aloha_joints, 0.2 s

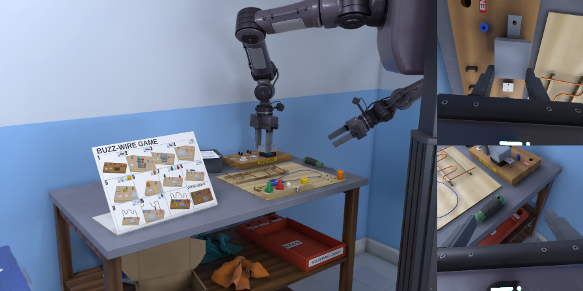R joints 64 11 -113 71 -6 14 60, 447 186 88, 1 84 -54, 100 -1 0, 110. L joints 67 71 -100 85 -58 -5 52, 412 454 65, -1 0 -100, -78 -63 0, 48. Torso joints 739. Base. Camera -1231 496 459, 97 8 -23, 8 -100 0
[1.177, 1.247, -1.745, 1.485, -1.019, -0.082, 0.909, 0.43, 1.111, 0.190, -1.973, 1.244, -0.106, 0.238, 1.052, 1.00, 0.739, 0.000, 0.000, 0.000]

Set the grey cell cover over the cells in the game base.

[1.170, 1.241, -1.747, 1.478, -1.011, -0.082, 0.908, 0.41, 1.111, 0.190, -1.972, 1.244, -0.106, 0.238, 1.052, 1.00, 0.739, 0.000, 0.000, 0.000]
